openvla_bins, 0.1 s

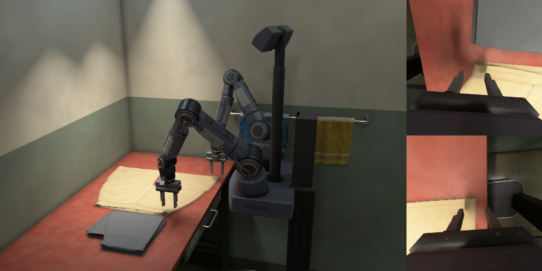R 77 205 2225, 2 95 31, 96 7 -27, 49. L -159 322 1865, 2 95 32, -96 -7 27, 49. Base. Camera 1768, -2 -95 -32

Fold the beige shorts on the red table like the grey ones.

128 131 129 128 128 128 107 127 132 130 128 128 128 113 128 128 128
